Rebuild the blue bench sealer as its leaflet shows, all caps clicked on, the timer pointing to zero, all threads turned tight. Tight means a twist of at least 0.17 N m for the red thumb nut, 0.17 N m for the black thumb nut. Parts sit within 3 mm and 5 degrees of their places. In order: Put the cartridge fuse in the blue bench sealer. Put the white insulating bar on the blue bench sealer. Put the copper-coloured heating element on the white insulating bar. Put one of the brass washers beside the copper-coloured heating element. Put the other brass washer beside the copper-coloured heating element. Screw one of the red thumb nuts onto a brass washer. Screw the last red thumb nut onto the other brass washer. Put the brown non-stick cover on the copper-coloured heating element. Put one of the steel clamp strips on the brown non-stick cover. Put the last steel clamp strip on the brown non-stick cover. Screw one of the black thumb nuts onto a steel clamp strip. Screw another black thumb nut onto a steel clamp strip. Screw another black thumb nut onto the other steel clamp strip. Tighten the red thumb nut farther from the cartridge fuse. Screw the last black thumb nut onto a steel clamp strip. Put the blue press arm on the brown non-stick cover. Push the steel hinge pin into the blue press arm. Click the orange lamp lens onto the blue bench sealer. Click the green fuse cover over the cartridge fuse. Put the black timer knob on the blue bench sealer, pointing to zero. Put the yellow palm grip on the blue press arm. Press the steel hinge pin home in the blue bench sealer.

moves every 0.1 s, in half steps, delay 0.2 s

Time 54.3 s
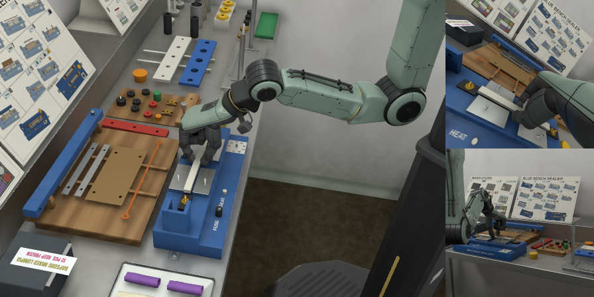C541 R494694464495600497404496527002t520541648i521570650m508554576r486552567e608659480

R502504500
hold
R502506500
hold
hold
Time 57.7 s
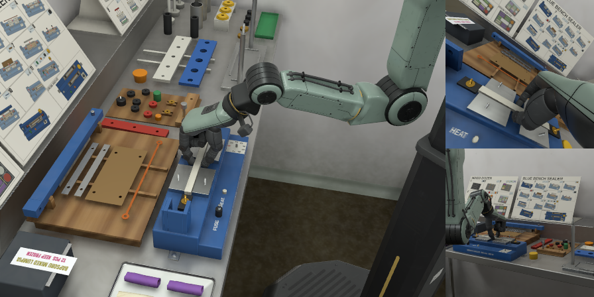C541 R494696465496600498404496527004t520540648i521573650m508554576r486552567e609659481

Rt500492501i499503500
Ri500501500
R502498500t500493501
R502486502t500493501
R501474506t500497501m500500501r500499501
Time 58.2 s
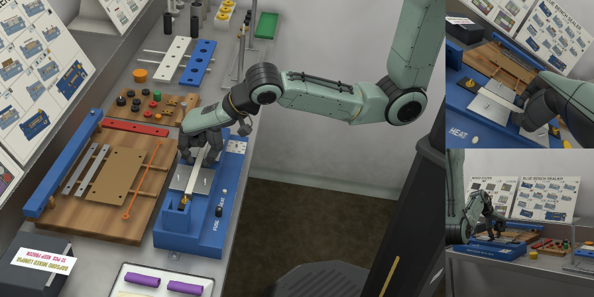C541 R494696465496600498404496527009t520537648i521576650m508554576r486552567e609659481

R501470512t500502500i500501500m500498505r500498506
R503476512m500499504
Rt500503500m500499508r500499507
R500498500r500499506
Rm500500504r500499506
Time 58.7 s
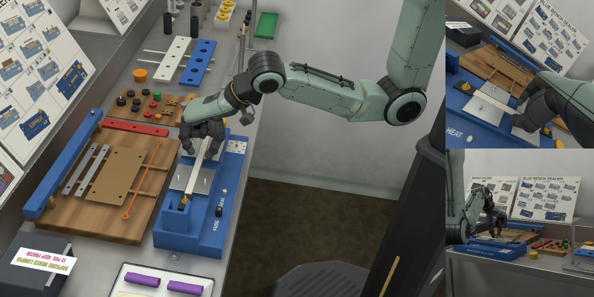C541 R495690467495600498404496527012t520534649i521577650m508553580r487549573e609659480

Rm500500503
R492500497500498496500t500503500i500497500m500500505
R477502493499496492500i500499500
R460504486499496488500t500508498i501493498m500500501r500500498
R443506480498494482500t500502500i500499500m500500501r500500501
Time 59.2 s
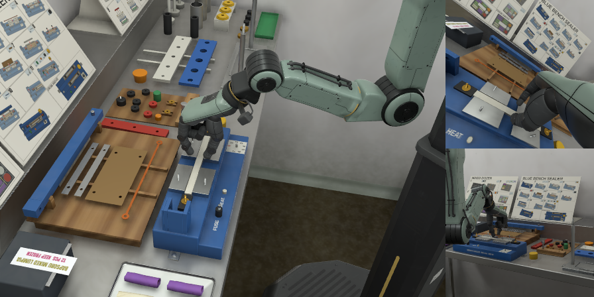C541 R494690466497600498404497526010t520535649i521577650m508552587r487548580e607659480

R433508477499492478500t500503499i500498500m499500500r500500501
R425508474499492478500t501508498i501493498m500500497r500500498
R424508472498494482500t500499501i500500501m500501500r500501500
R433506475t500501500i500499500r500500499
R445504480t500506498i501494498m500500498r500500498
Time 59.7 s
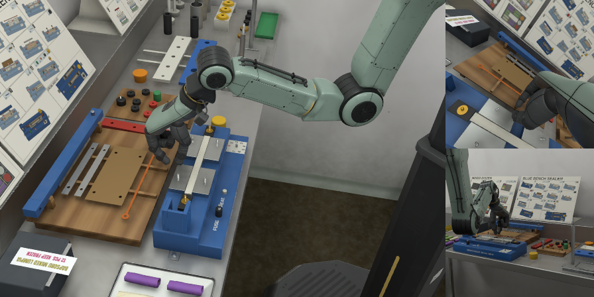C541 R477692460516599497403516520000t520544647i522569648m508552588r487548578e582656476

R460502482t499497500i499502500m500500501r500500501
R475500489
Rt499493502i499506502r500500502
hold
hold
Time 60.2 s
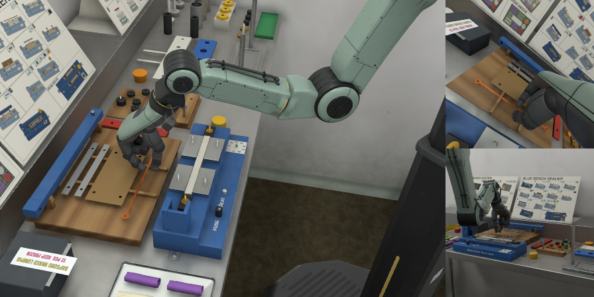C541 R465693456518598496404519519003t519541648i521572650m508553589r487549579e567652472

hold
R498514502
R496526502
R496524502
R500516502
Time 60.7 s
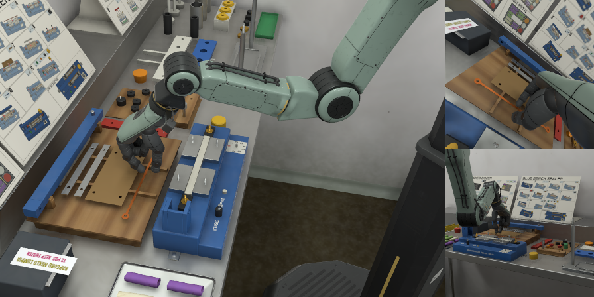C541 R465695456518598496404518519005t519539649i521573650m508553590r487549580e567652473

R508508499
R516502496
R520500496
R518500498
R510492499
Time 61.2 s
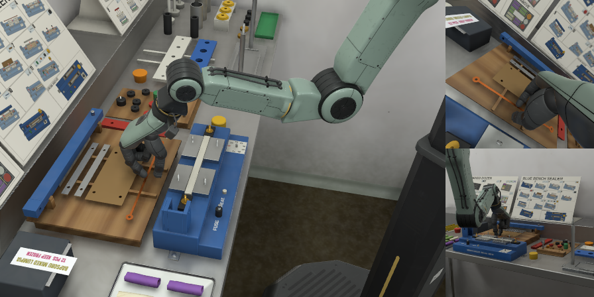C541 R466698456518598496404518519005t519539649i521573650m508553590r487549580e569652473

R502482500
R498476500
R496478500
R498486500
R500496500
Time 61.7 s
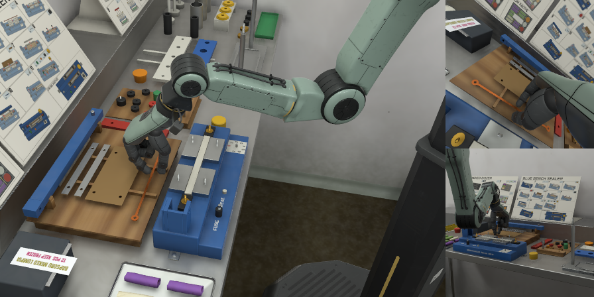C541 R469694456517598496403518519005t519539649i521573650m508553590r487549580e571653473

hold
hold
R498506500503508510500
R496514500506514521500
R500516500505514526500
R500516500505514524500
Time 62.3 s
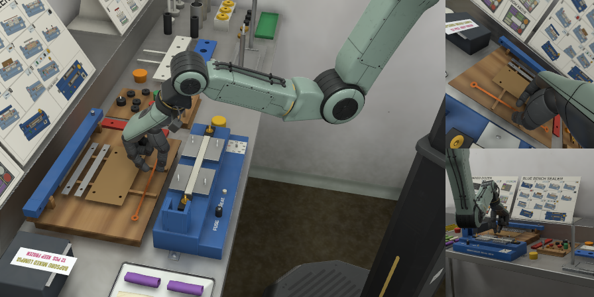C541 R468693456515599497404515522005t519539649i521573650m508553590r487549580e571653473

R498518500504508514500
R498520500
R498520500
R500518500
hold
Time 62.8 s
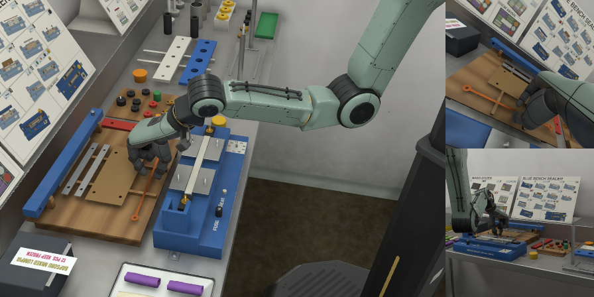C541 R467698456499600500405499531005t519539649i521573650m508553590r487549580e579656473

R502502500
hold
hold
Rt500504500i500498500
Rt500505500i500496500
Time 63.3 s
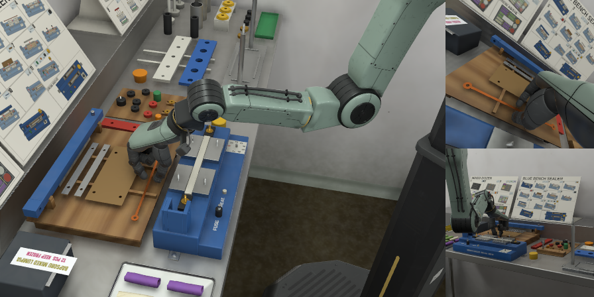C541 R467700456499600500405499531005t519539649i521573650m508553590r487549580e579656473

Rt500506500
Rt500506500i500496500
Rt500505500i500496500
Rt500506499i500496500
Rt501506499i501495500
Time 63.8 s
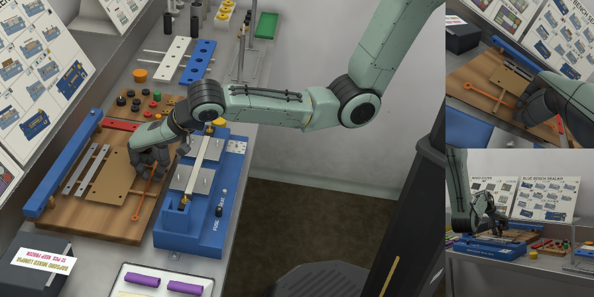C541 R467700456499600500405499531000t519543649i522569650m508553590r487549580e579656473

Rt501504499i501497499
Rt501509497i501493497m500500497r500500498
Rt502514495i502488495m500499496r500500496
R500500500t502515495i502487495
R500494500m500500496r500500497
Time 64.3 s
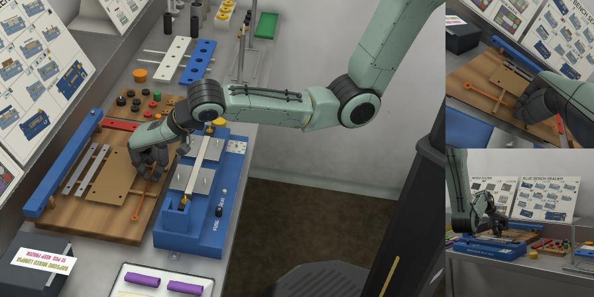C541 R467700456499600500405499531000t519546649i522566650m508553589r487549579e580656473

R500488500m500500496r500500497
R500482500m500500496r500500497
R500484500m500500496r500500497
Rm500500496r500501497
hold
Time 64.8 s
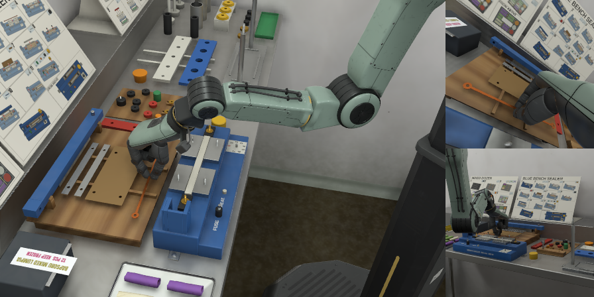C541 R467698456499600500405499531000t519548649i522566650m508552582r487549573e579656473

Rm500500497r500501497
hold
R504492502500502500500m500501498r500501498
R513480505
R525468507m500501499r500502499
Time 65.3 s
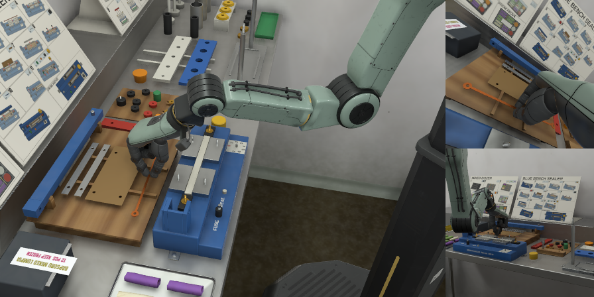C541 R467697456499600500405499531000t519548649i522566650m508553577r487550569e579656473

R540462514500502500500
R554464518
R571472522500502498500
R575482526500502498500
R571494524
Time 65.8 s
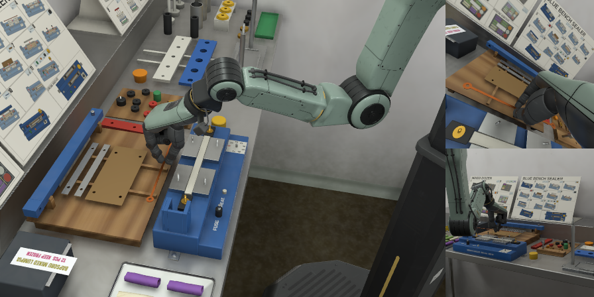C541 R477688459499600500405499533000t519548649i522566650m508554576r487552568e586657475

R561504519500502498500
R546512515
R527512509
R511506505
hold
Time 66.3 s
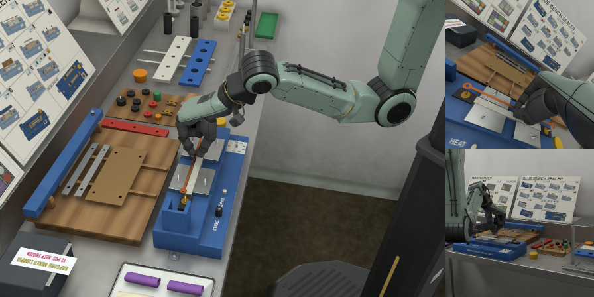C541 R494688464499600500406499534000t519548649i522566650m508554576r487552568e602659479

hold
R500506500502502500500
R500512500
R502514498500502500500
R502512498500502500500
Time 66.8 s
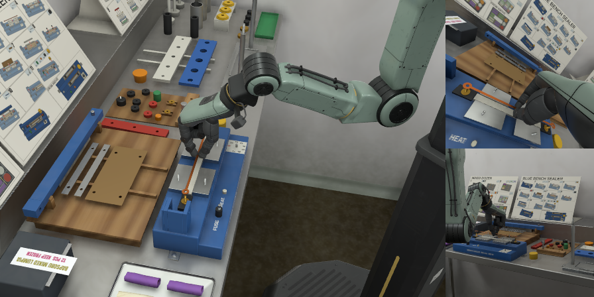C541 R494689465500600500406499535000t519548649i522566650m508554576r487552568e604659479

R498508500
R498504500
R500502500
R502502498
hold
